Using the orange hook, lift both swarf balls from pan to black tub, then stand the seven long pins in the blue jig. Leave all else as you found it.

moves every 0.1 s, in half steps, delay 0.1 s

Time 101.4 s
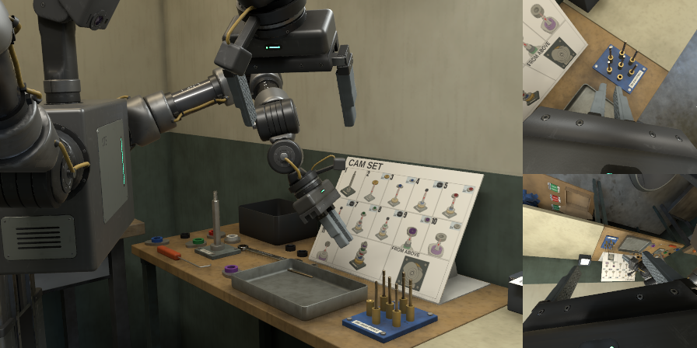C510 R513516430520582554406500534110e430472398 L543590555552584485452514413015e500502617

L461520623533510548500
L459520623533510550500
L459518625531512552500
L460520627529512552500
L461522623527512552500
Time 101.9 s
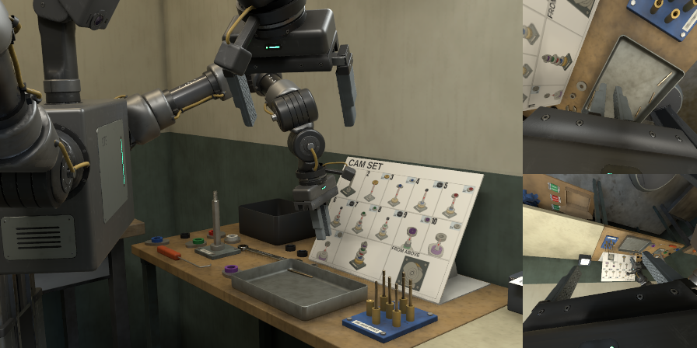C510 R513516430520582554406500534110e430472398 L534595585514599508439514422015e496498626

L463536610525512553500e517518475
L467552592523510551500
L475570558519508543500
L488576527514506533500
L494566508509504517500
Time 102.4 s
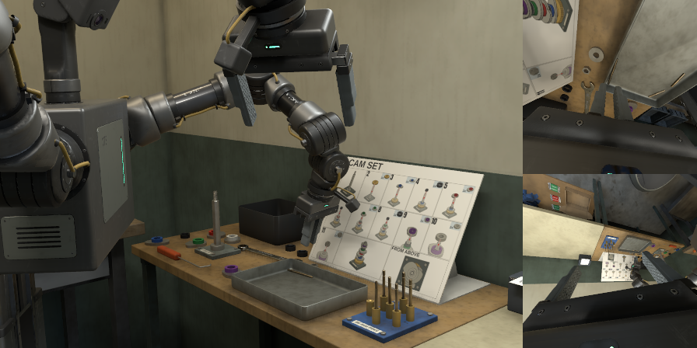C510 R513516430520582553406500534110e430472398 L526609607474593528428501430015e503509617

L498546502
L498524500
L498508500500500500500
hold
hold
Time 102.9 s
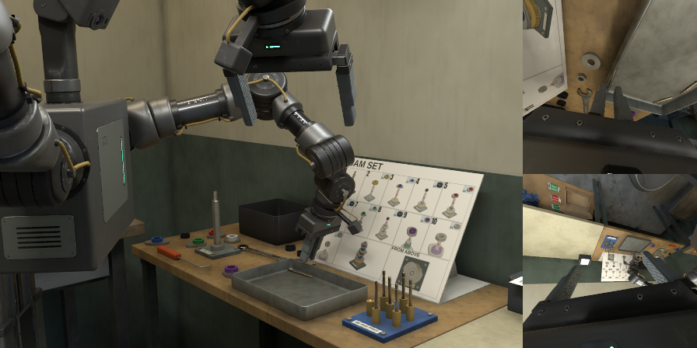C510 R513516430520582553406500534110e430472398 L526615608472591530428500431015e505514614

hold
L498500502496502494500
L494500504491504489500
L488500507483506477500
L486500507476508469500e457490619
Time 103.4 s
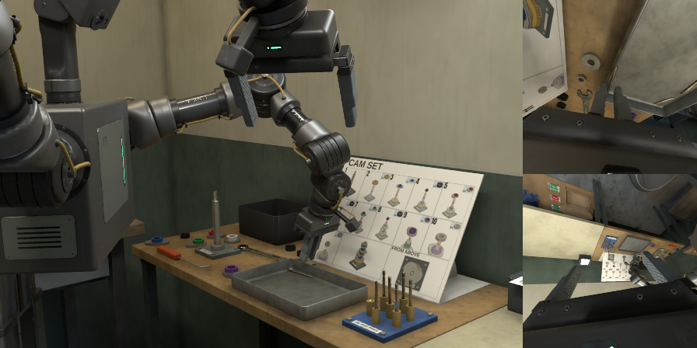C510 R513516430520582554406500534110e430472398 L526615608477594527427501432015e504513618

L484496505472510462500e442502642
L482496507470512460500e431520646
L482498505467512458500
L480502505467512458500
L482502505467510458500
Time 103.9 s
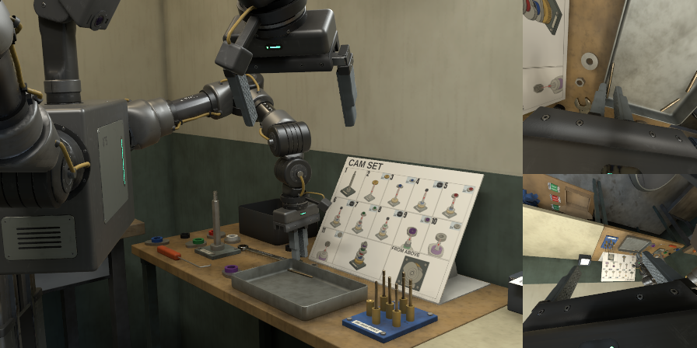C510 R513516430520582554406500534110e430472398 L522615609510599502422509438015e490514650

L480504505470510460500
L482504505472510464500
L484504505476510467500
L490502505480506475500
L492500502487504485500
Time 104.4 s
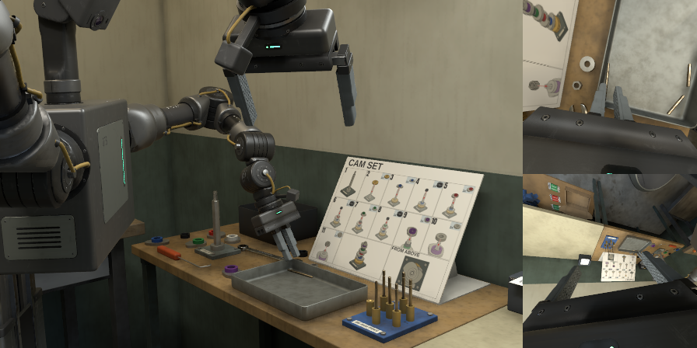C510 R513516430520582554406500534110e430472398 L518616611539589478422519441015e468525675

L496500500494502492500
hold
hold
hold
hold
L502510502
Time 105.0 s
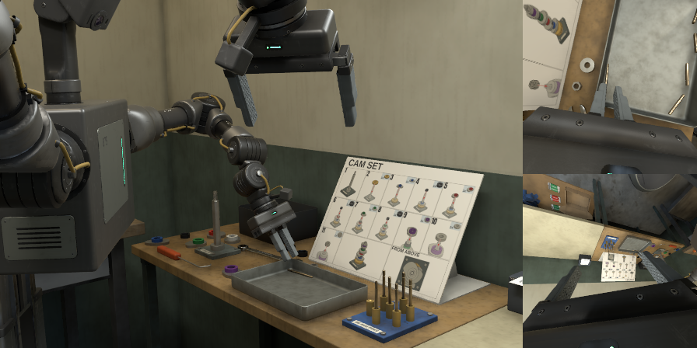C510 R513516430520582554406500534110e430472398 L517616611543586474422521441015e461529680

L504520504
L506528504
L506530506
L504528504
L504522504
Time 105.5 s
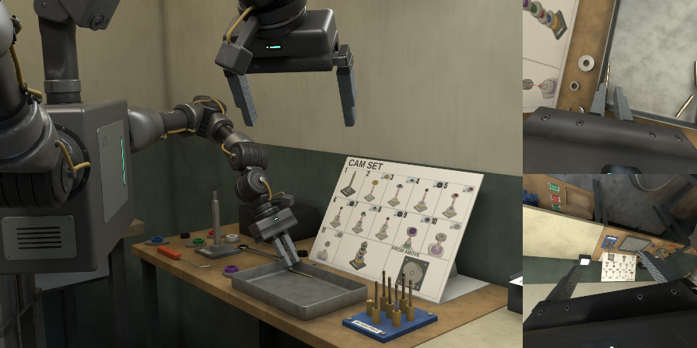C510 R513516430520582554406500534110e430472398 L518620611543586474422521441015e462532679

L502516502
L502512502
L502510502
hold
L502502500496500504500
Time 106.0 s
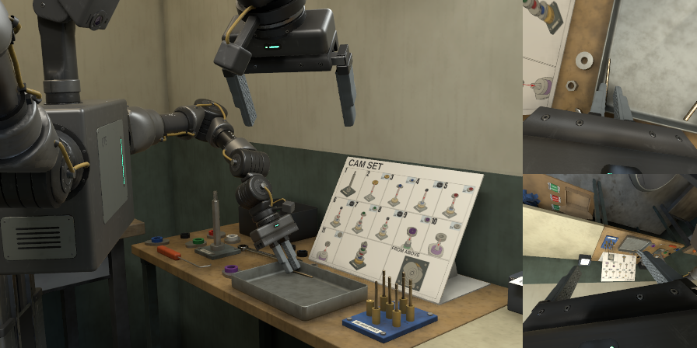C510 R513516430520582554406500534110e430472398 L518624612543586474422521441014e462534679

L500504500493500510500
L496504496487500517500
L494506494483500521500
L494506494485500521500e506492496
L496504496489500515500
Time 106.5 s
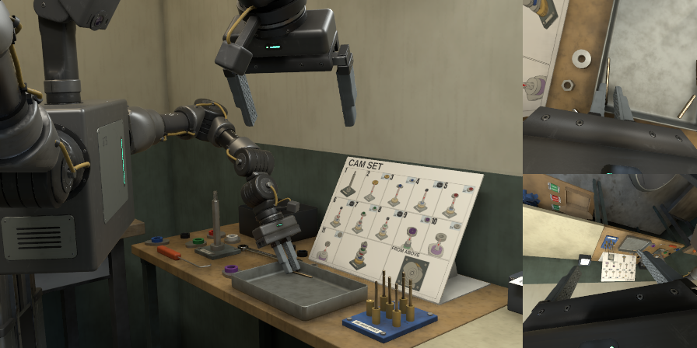C510 R513516430520582554406500534110e430472398 L518625611534588467421508440014e462534679

hold
hold
hold
L498502500500500500486
hold
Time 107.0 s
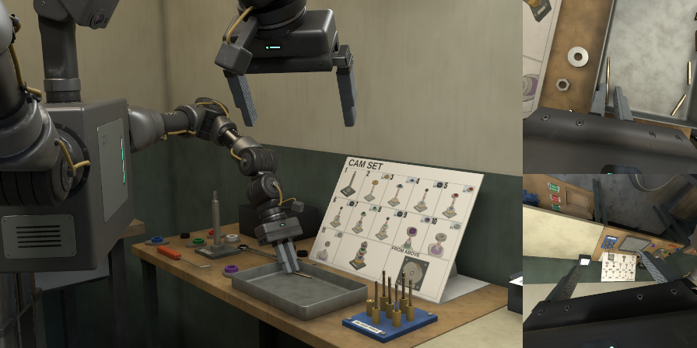C510 R513516430520582554406500534110e430471398 L517625611529588463420500440014e463533679

hold
L500502500
hold
hold
hold
hold
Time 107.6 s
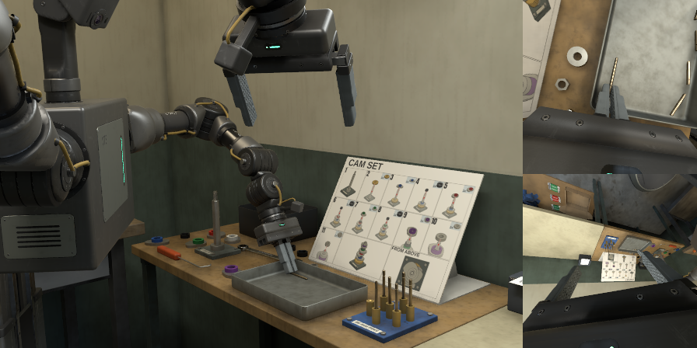C510 R513516430520582554406500534110e430471398 L517625611529588463420500440005e463533679

L500486500
L502464500
L504432500502506496500
L504410496507516488500
L515400479520536469500e498448496
L527408454531554454500
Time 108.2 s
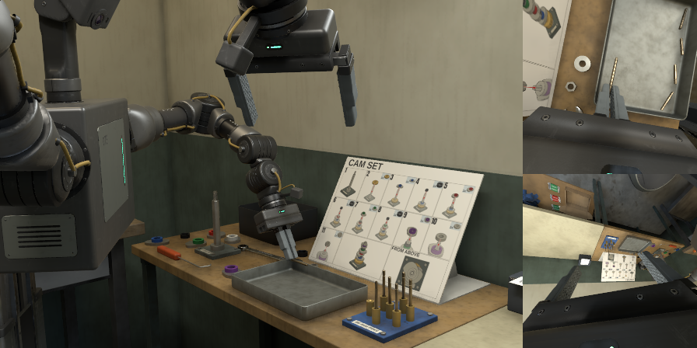C510 R513516430520582553406500534110e430471398 L518614611530588463418504443005e460528680

L542430425541566445500
L552454403547568443500
L560466390551566443500e609466409
L557472388553562447500e612464391
L557470388557562448500e609462373
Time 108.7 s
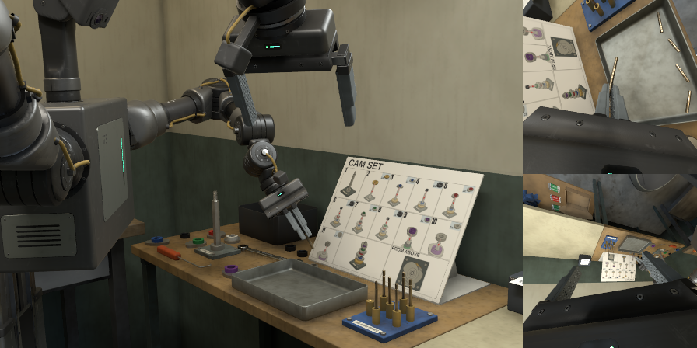C510 R513516430520582553406500534110e430471398 L527598592551581470415553499005e475518668

L555470388561560450500e602464358
L555470388565556450500e592460338
L555472388569552452500e579458321
L557472388573550454500e561458308
L556474390578548457500
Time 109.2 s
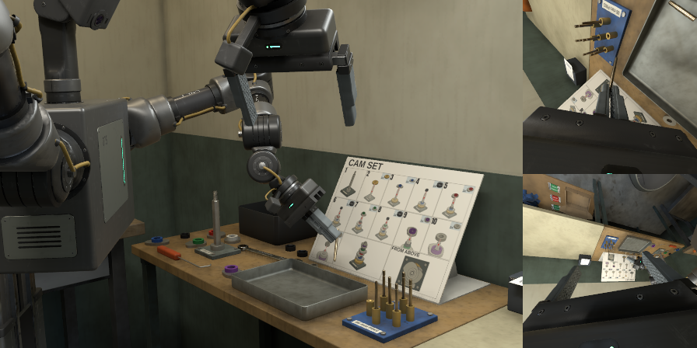C510 R513516430520582553406500534110e430472398 L541591565571568479459563566005e498508632

L552490397580544459500
L547510409580538461500
L531540442568530468500
L517560475553522477500
L506562500529510488500
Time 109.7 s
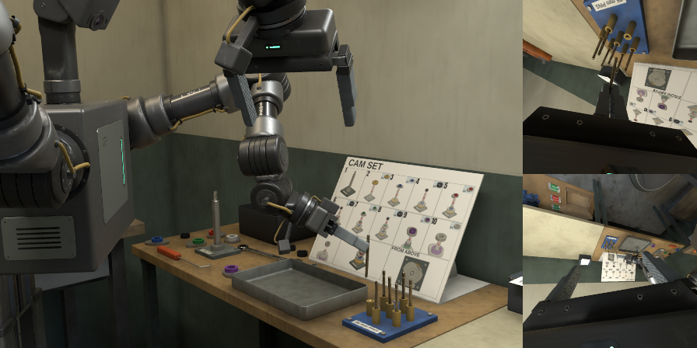C510 R513516430520582553406500534110e430472398 L552591541586551489504513599005e504507588

L502546506
L500524506502500500500
hold
hold
hold
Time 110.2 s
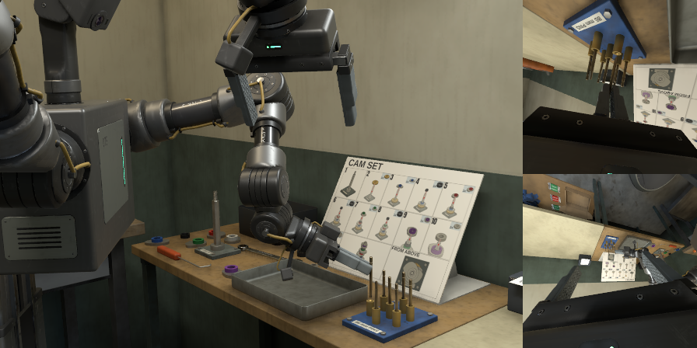C510 R513516430520582553406500534110e430472398 L553600541588547491510500600005e505515581

hold
L500502502
L498504500
L498508500
L500510500
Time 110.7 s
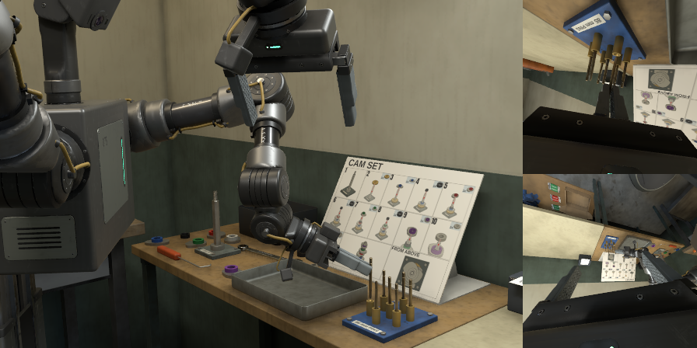C510 R513516430520582554406500534110e430472398 L553601541588547491510500600005e505516581

L500512500
L500512500
L500512500
L500512500
L500512500
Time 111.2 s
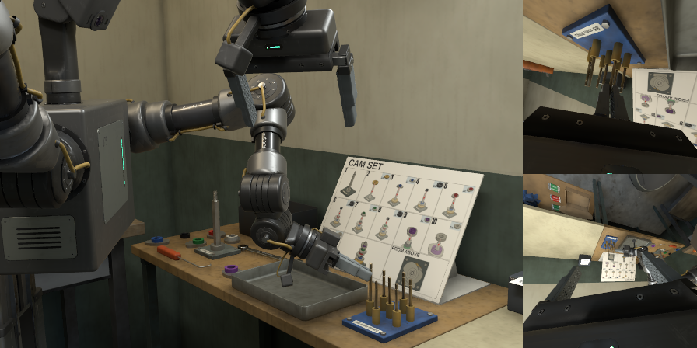C510 R513516430520582554406500534110e430472398 L553604541588547491510500600005e505518581

L498514500
L498514500
L500514500
L500512500
L500510502
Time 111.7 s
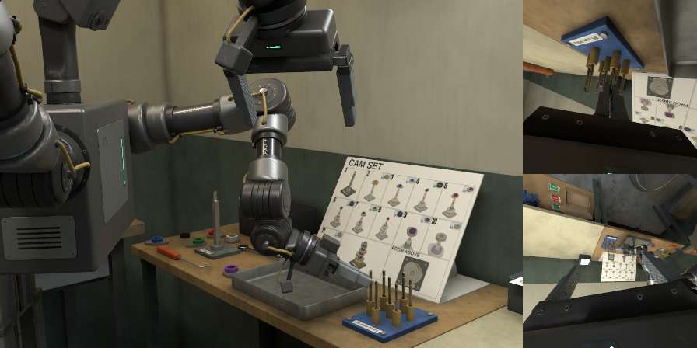C510 R513516430520582554406500534110e430472398 L553607541588547491510500600005e506521580

L500510502500500500510
L500506500
hold
hold
hold
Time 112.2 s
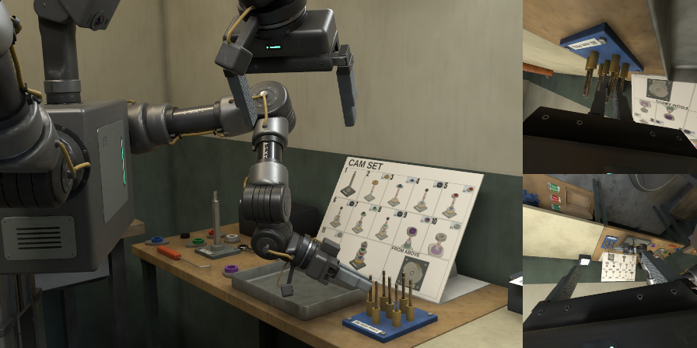C510 R513516430520582554406500534110e430472398 L553609541588547491510500600015e506522580

hold
L492486500
L484470503
L474444504
L466422504500500500540
L446406501500500500540e467406452
L428402504500500498540e440378409
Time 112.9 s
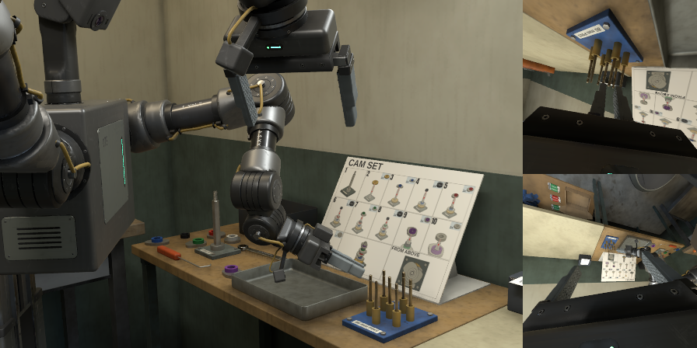C510 R513516430520582554406500534110e430472398 L548599541588548491510500599015e505515579

L424408507500498498540e424376396
L430422508502498500527e427404422
L450446507e456446463
L468466506500498500500e477472485
L488484505e490490493
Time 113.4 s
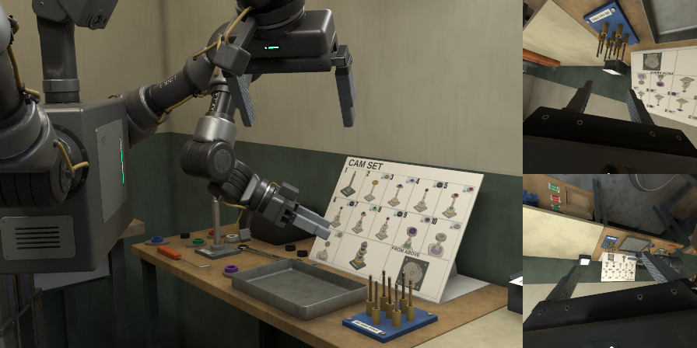C510 R512516430520582554406500534110e430472398 L532579542588547491510500599060e490491563

L496494502
hold
hold
hold
hold
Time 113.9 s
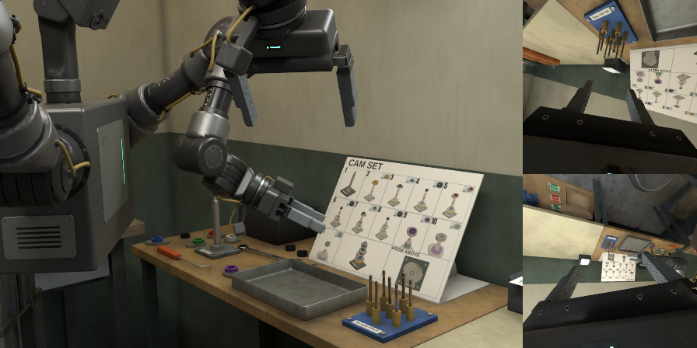C510 R513516430520582554406500534110e430472398 L530577543588547492510500600060e489490562

hold
hold
hold
hold
hold
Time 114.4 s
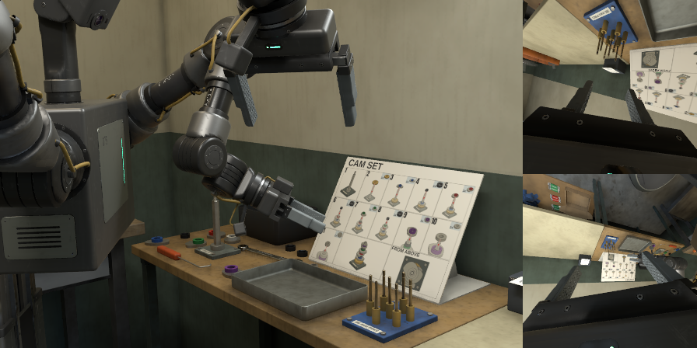C510 R513516430520582554406500534110e430472398 L530577543588547492509500600060e489490562

hold
hold
hold
hold
hold
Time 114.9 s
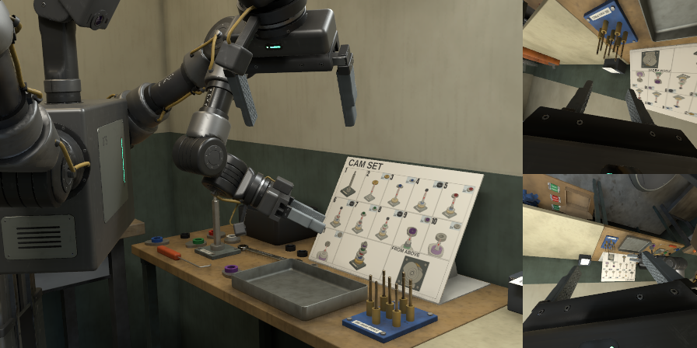C510 R513516430520582554406500534110e430472398 L530577543588547492509500600060e489490562

hold
hold
hold
hold
hold
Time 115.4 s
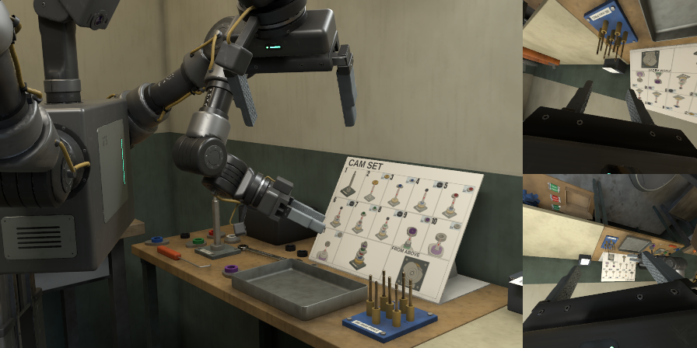C510 R513516430520582554406500534110e430472398 L530577543588547492509500600060e489490562

done
